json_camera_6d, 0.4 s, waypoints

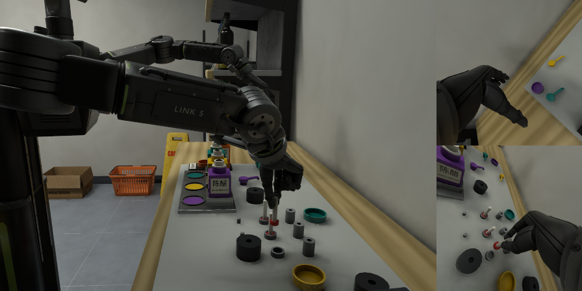R 107 105 588, 0 97 23, 65 -18 74, 0, tips 12 30 105, 13 47 106, 6 36 57, -8 34 51, -18 33 46. L 144 -147 1127, 0 97 24, -98 -4 18, 81, tips 13 10 103, 18 -89 104, 3 -90 105, -11 -90 102, -24 -88 86. Base. Camera 1217, 0 -97 -24
{"right": {"position": [0.107, 0.105, 0.588], "rotation": [-0.757, -0.147, 0.637, 0.654, -0.176, 0.736], "gripper": 0.000, "thumb": [0.012, 0.030, 0.105], "index": [0.013, 0.047, 0.106], "middle": [0.006, 0.036, 0.057], "ring": [-0.008, 0.034, 0.051], "little": [-0.018, 0.033, 0.046]}, "left": {"position": [0.144, -0.147, 1.127], "rotation": [-0.187, 0.237, -0.953, -0.982, -0.045, 0.181], "gripper": 0.081, "thumb": [0.013, 0.010, 0.103], "index": [0.018, -0.089, 0.104], "middle": [0.003, -0.090, 0.105], "ring": [-0.011, -0.090, 0.102], "little": [-0.024, -0.088, 0.086]}, "base": [0.000, 0.000, 0.000]}

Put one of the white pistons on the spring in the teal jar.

{"right": {"position": [0.082, 0.036, 0.664], "rotation": [-0.755, -0.110, 0.646, 0.655, -0.175, 0.735], "gripper": 0.000, "thumb": [0.015, 0.040, 0.102], "index": [0.015, 0.037, 0.103], "middle": [0.006, 0.036, 0.057], "ring": [-0.008, 0.035, 0.050], "little": [-0.018, 0.034, 0.046]}, "left": {"position": [0.144, -0.147, 1.127], "rotation": [-0.187, 0.237, -0.953, -0.982, -0.045, 0.181], "gripper": 0.081, "thumb": [0.013, 0.010, 0.103], "index": [0.018, -0.089, 0.104], "middle": [0.003, -0.090, 0.105], "ring": [-0.011, -0.090, 0.102], "little": [-0.024, -0.088, 0.086]}, "base": [0.000, 0.000, 0.000]}
